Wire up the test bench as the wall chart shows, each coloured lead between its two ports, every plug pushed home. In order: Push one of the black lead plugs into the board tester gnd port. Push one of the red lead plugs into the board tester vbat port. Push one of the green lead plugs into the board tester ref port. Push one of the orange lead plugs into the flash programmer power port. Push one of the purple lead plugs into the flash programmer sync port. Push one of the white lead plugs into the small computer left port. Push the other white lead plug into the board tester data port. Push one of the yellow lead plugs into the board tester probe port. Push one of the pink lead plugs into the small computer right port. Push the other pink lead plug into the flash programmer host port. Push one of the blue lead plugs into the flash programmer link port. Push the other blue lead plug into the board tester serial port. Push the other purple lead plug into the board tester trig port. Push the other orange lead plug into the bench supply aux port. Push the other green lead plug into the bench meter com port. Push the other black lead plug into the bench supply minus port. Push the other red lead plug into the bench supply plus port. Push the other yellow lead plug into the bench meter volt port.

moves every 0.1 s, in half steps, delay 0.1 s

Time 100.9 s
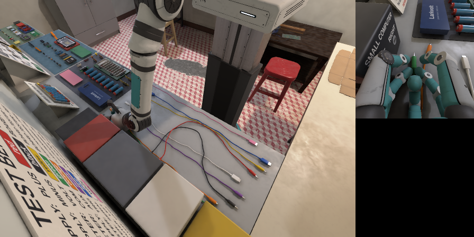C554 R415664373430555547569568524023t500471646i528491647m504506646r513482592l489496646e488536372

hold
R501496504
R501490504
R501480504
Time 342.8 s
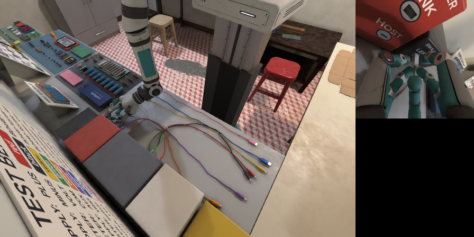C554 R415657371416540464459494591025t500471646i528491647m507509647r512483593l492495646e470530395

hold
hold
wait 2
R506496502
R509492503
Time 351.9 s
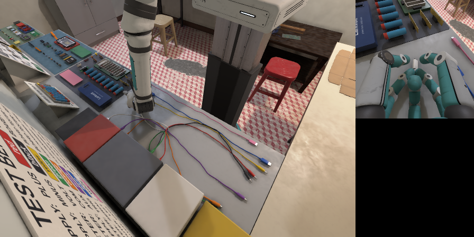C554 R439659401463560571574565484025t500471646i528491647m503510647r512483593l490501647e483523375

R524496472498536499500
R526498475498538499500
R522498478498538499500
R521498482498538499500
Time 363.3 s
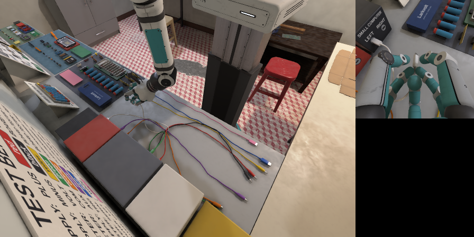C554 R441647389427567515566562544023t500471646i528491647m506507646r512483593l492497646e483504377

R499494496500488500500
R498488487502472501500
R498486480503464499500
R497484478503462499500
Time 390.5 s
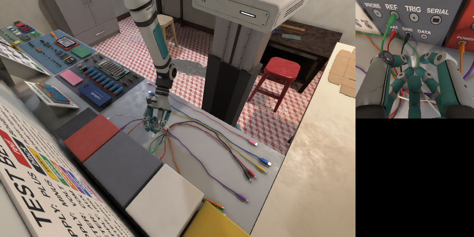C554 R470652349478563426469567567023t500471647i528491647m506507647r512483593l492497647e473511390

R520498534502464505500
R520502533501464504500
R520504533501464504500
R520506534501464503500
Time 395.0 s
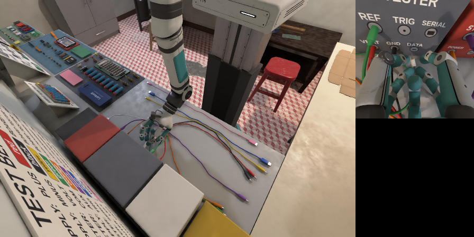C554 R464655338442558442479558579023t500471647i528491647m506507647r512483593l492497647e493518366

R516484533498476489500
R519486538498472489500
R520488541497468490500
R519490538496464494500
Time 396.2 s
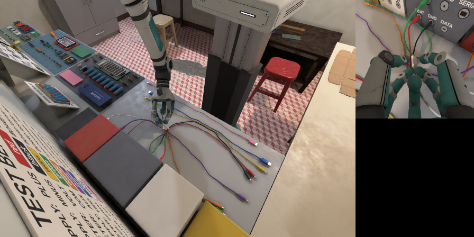C554 R479653361500561421442564550023t500471647i528491647m506507647r512483593l492497647e466514406

R529512540500470500500
R524510534501474498500
R519508526501480498500
R512504515500488500500
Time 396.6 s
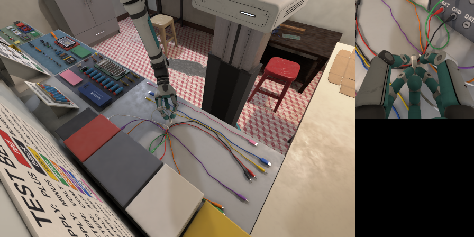C554 R486656370517561423432564536023t500471647i528491647m506507647r512483593l492497647e463517416

R506500506500494500500
R503500503
hold
hold
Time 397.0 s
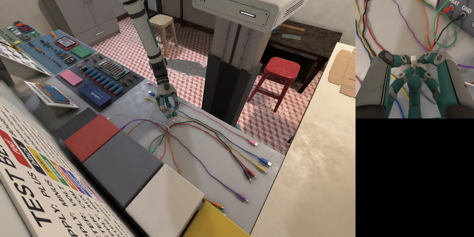C554 R487657372522561424430564532023t500471647i528491647m506507647r512483593l492497647e462517417

hold
R503502497
R506508494498498499500
R510514491496498499500
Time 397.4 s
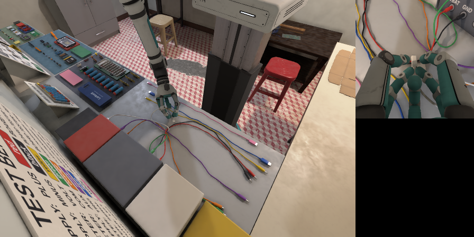C554 R488657371522561424430564532023t500471647i528491647m506507647r512483593l492497647e462518417

R512518489496498499500
R507518492
R505516498
R502512501497500501500
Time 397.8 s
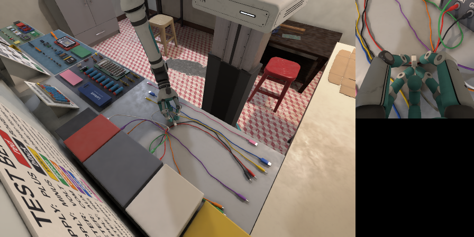C554 R489661369523559423431566529023t500471647i528491647m506507647r512483593l492497647e463523415

R501508503
R501502503500500500500
hold
hold
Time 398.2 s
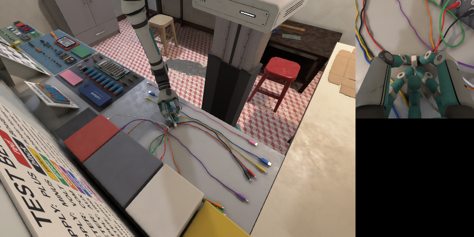C554 R489663369524559423430566529023t500471647i528491647m506507647r512483593l492497647e463525416

hold
Rm502504501l496499501
hold
hold
Rm502504500l496498500
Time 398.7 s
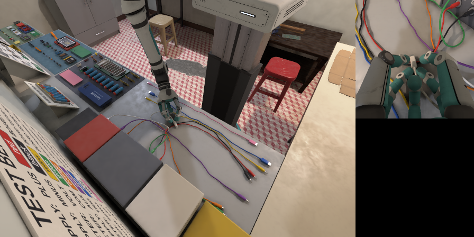C554 R489663369523559423430566529026t500471647i528491647m507509647r512483593l489497647e463525415

Rm502504500l496498500
hold
Rm502503500l496499500
Rm502502500l496499500
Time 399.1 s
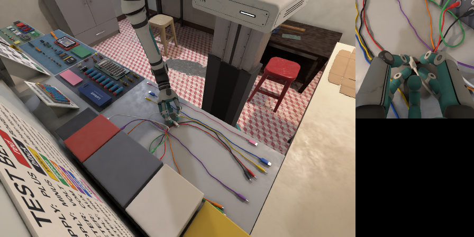C554 R489663369523559423430566529028t500471647i528491647m509513647r512483593l485495647e463525415

Rm501501499l498499499
hold
hold
R500500500500492500500
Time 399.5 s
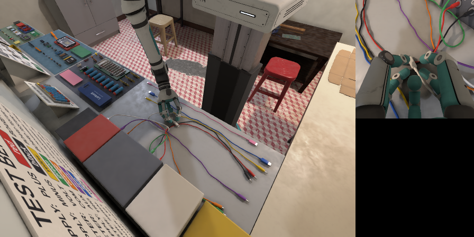C554 R489663369523559423430566529029t500471647i528491647m510514646r512483593l483494646e463525415

R498500499499484502500
R497498497499474502500
R497498497501466503500
R494498498501464503500
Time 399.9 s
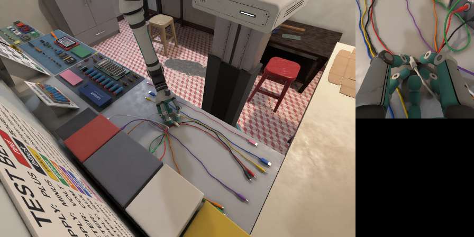C554 R489663369534559427426565518029t500471647i528491647m510514646r512483593l483494646e463525414

R496498499501464503500
R499498497499468502500
R499498496499474502500
R504500495499482502500
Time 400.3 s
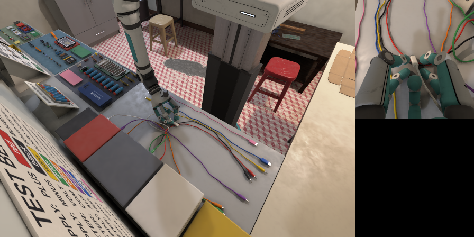C554 R489663368550560437423564500029t500471647i528491647m510514646r512483593l483494646e464524410

R506500494499488502500
R508500494499490502500
R506500496499492502500
R503500497
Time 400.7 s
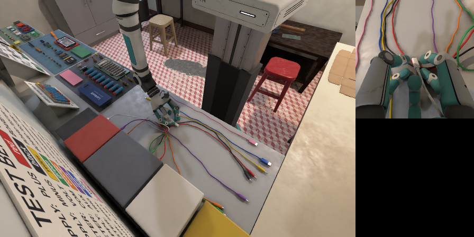C554 R490663367555561442422562492029t500471647i528491647m510514646r512483593l483494646e465524407

R503500499498498499500
hold
hold
Rl500501500
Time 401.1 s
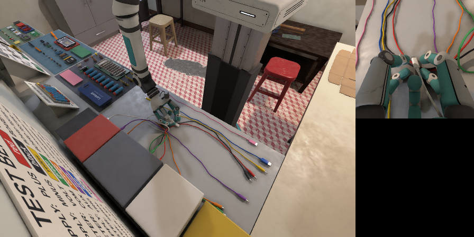C554 R490663367555560442422562491029t500471647i528491647m510514646r512483593l483494646e465525406

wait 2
R500498500502500501500
R499496497504500501500l499501501
R497494497506500502500
R495494496508500503500
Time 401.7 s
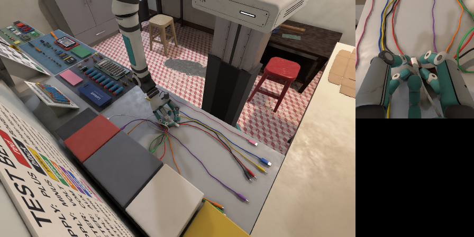C554 R489663366555561443422562492029t500471647i528491647m510514646r512483593l482495647e465524406

R494496498508500501500l500499500
R496496499
R498496499502500501500
hold
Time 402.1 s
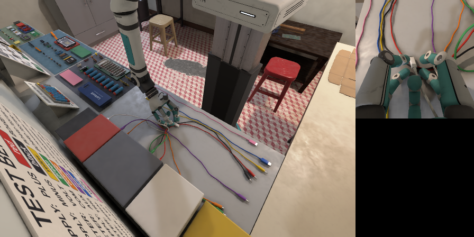C554 R488663366555564446422562494029t500471647i528491647m510514646r512483593l482494647e466521404

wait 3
Rm498498500l503501500
hold
Rm498498500
Rm498497500l503501500
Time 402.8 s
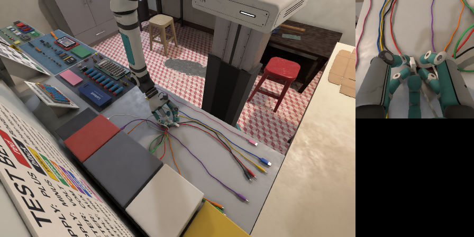C554 R488662366555564446422562495028t500471647i528491647m509513646r512483593l484495647e466521404

Rl503501500
Rm499497500
Rm498497500l503501500
Rl503501500
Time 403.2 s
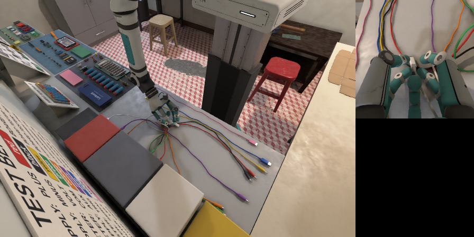C554 R488662366555564446422562495026t500471647i528491647m507510646r512483593l487496647e466521404

Rm498498500
Rm498497500l504501499
Rm498497499l504502498
Rm498497499l505502498
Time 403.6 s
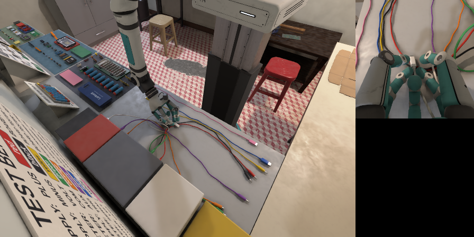C554 R488662366555564446422562495024t500471647i528491647m506508647r512483593l490496647e466521404

hold
Rm498498499
hold
hold
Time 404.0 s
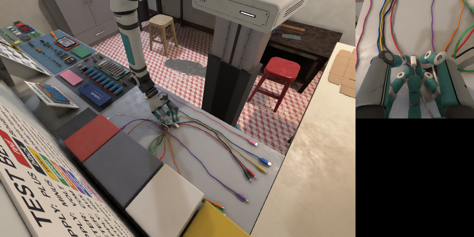C554 R488662366555564446422562495023t500471647i528491647m505507647r512483593l491497647e466521404

R499498502
R499494502
R496494505498500499500
R495494509497500497500
R492496512494500494500
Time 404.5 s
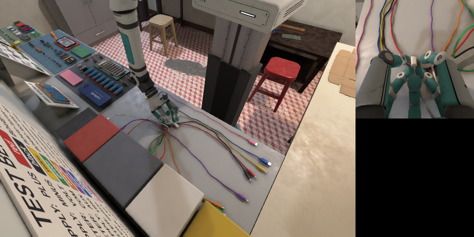C554 R488662366555564446422562494023t500471647i528491647m505507647r512483593l491497647e466521404

R490498511492500493500
R490502511494500494500
R492504510495500496500
R498506506497500497500
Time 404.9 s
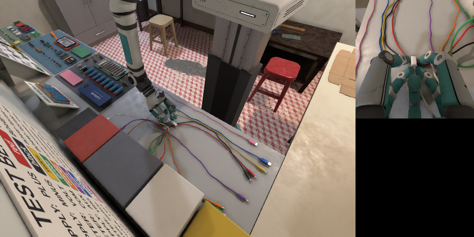C554 R486662368558559443425565492023t500471647i528491647m505507647r512483593l491497647e465524408

R499506502
hold
hold
hold
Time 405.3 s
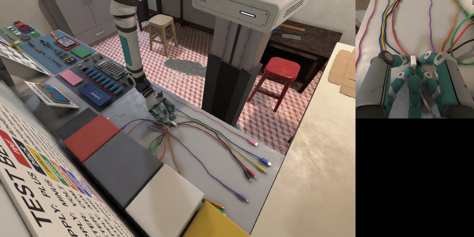C554 R485663368558557443426566491023t500471647i528491647m505507647r512483593l491497647e464526409

hold
hold
Rm502503500l497500500
hold
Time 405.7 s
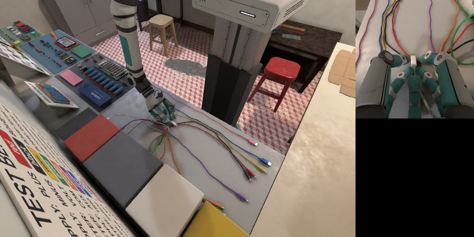C554 R485663369558557443426566491023t500471647i528491647m505507647r512483593l491497647e464526409

hold
Rm502503500l497499500
Rl497499500
Rm502503500
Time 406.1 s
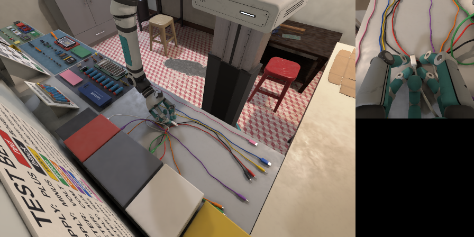C554 R485663368558557443426566491026t500471647i528491647m508510647r512483593l488496647e464526409

Rl497499500
Rm502503500l497499500
hold
Rm502502500l497499500
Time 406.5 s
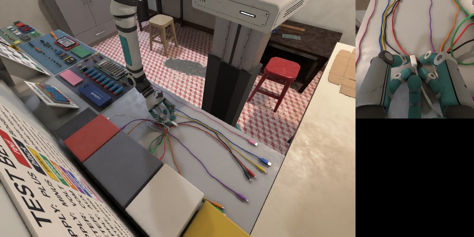C554 R485663368558557443426566491028t500471647i528491647m509513647r512483593l485495647e464526409

Rm501502500
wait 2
R504498499
R505498498
R508498494
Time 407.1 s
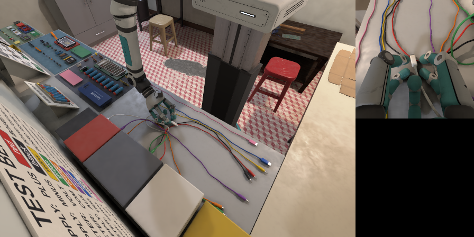C554 R485663368558557443426566491030t500471647i528491647m511515647r512483593l482494647e465526409

R511498493
R509498493
R506498496
hold
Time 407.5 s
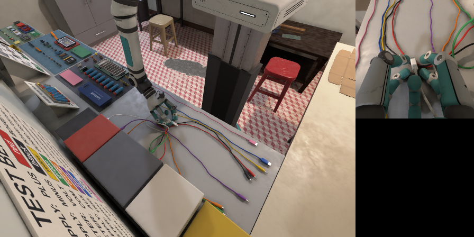C554 R487663367558557443426566491030t500471647i528491647m511515647r512483593l482494647e465526408

R502498501
R502498501
hold
hold
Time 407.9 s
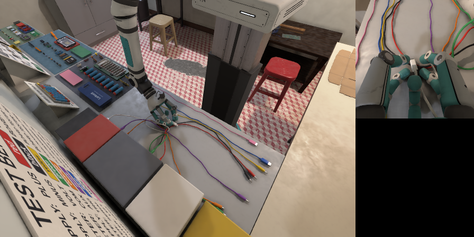C554 R487663367558557443426566491030t500471647i528491647m511515647r512483593l482494647e465526407

R503498499500496500500
R503498497500490500500
R506498496500488500500
R506498496500488500500
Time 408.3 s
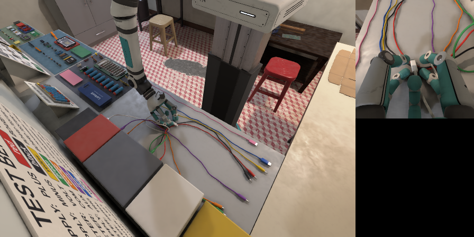C554 R487663366561558445426566487030t500471647i528491647m511515647r512483593l482494647e465526406

hold
hold
hold
Rm497495500l505502500
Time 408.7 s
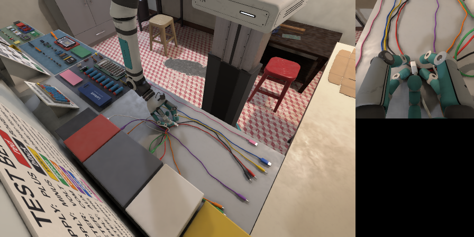C554 R488662366563557448427566484030t500471647i528491647m511515647r512483593l482494647e466526405

hold
Rl505502500
Rm497496500l505501500
Rm497496499l505501499
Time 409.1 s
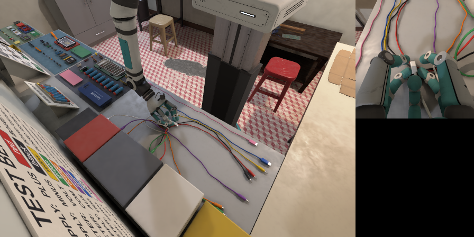C554 R488662366563557448427566485027t500471647i528491647m508511647r512483593l486496647e466526405

Rm496496499l505501499
Rm496496499l505502499
Rl505503499
Rm494496498l506503498
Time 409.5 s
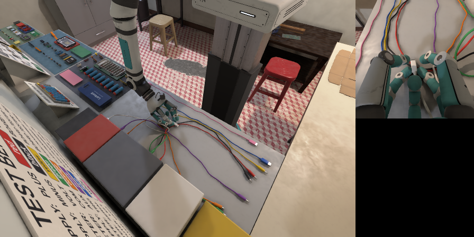C554 R488662366563557448427566485026t500471647i528491647m508510648r512483593l488495649e466526405

Rm494495497
hold
hold
R502494501500502500500
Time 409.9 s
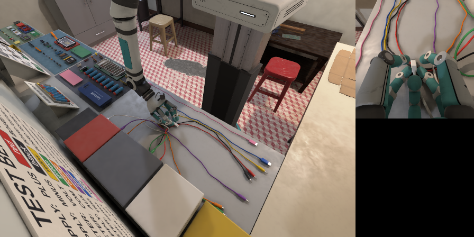C554 R488662366563557448427566485025t500471647i528491647m507509649r512483593l488495650e466526405

R503488499498506499500
R503482499498512499500
R501480498498518499500
R499480496498524499500
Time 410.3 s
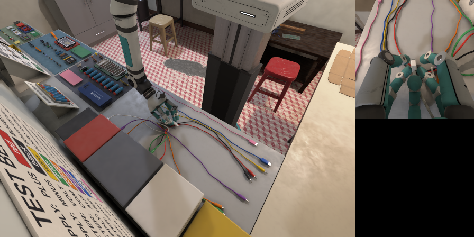C554 R488660365560557444426567489025t500471647i528491647m507509649r512483593l488495650e466524405

R498482493496530499500
R496484492498536499500
R496488492498536499500
R497490490498536499500
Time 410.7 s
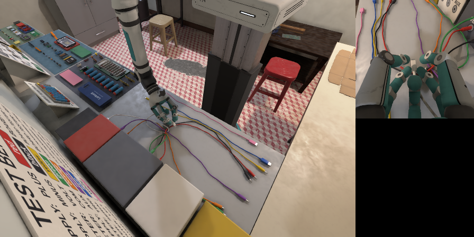C554 R487657363545556430426567505025t500471647i528491647m507509649r512483593l488495650e465520408

R497490490498536499500
R497488490498538499500
R497488490500536500500
R498490493500534500500
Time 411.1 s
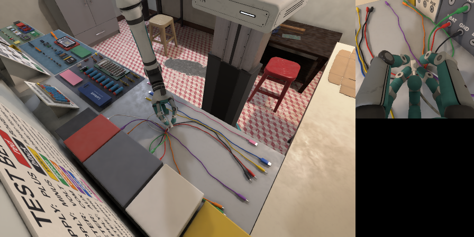C554 R485655360525555420431568525025t500471647i528491647m507509649r512483593l488495650e464519409

R498492493497530501500
R499494496497522501500
R501494498500514500500
hold
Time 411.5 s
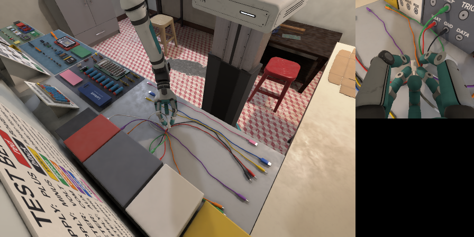C554 R484653359510554417436568537025t500471647i528491647m507509649r512483593l488495650e465518407

hold
hold
R499498497499504502500
R496498492500510500500
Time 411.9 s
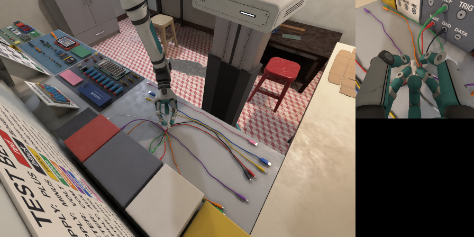C554 R484653359508555417437568538025t500471647i528491647m507509649r512483593l488495650e465518407

R492498487500518500500
R488498481500526500500
R484496478498532499500
R483496475498536499500
